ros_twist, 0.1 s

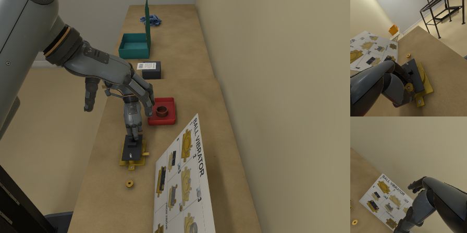R 483 -148 474, 0 0 -100, 100 0 0, 96, tips 17 -13 122, 29 106 123, 6 107 125, -18 107 121. L 459 160 63, 0 0 -100, -10 99 0, 19, tips 16 -28 123, 25 -63 125, 6 -64 123, -13 -41 57. Base. Camera 552 -531 778, 9 73 -68, 99 -13 -1

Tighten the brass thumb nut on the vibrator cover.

right_twist: {linear: {x: 0.000, y: 0.000, z: 0.000}, angular: {x: 0.00, y: 0.00, z: 0.00}}
right_gripper: {position: 0.096}
right_thumb: {thumb_x: 0.000, thumb_y: 0.000, thumb_z: 0.000}
right_index: {index_x: 0.000, index_y: 0.000, index_z: 0.000}
right_middle: {middle_x: 0.000, middle_y: 0.000, middle_z: 0.000}
right_ring: {ring_x: 0.000, ring_y: 0.000, ring_z: 0.000}
left_twist: {linear: {x: -0.005, y: 0.001, z: -0.003}, angular: {x: -0.03, y: 0.00, z: -2.05}}
left_gripper: {position: 0.005}
left_thumb: {thumb_x: 0.000, thumb_y: 0.000, thumb_z: 0.000}
left_index: {index_x: 0.000, index_y: 0.000, index_z: 0.000}
left_middle: {middle_x: 0.000, middle_y: 0.000, middle_z: 0.000}
left_ring: {ring_x: 0.000, ring_y: 0.000, ring_z: 0.000}
cmd_vel: {linear: {x: 0.000, y: 0.000}, angular: {z: 0.00}}
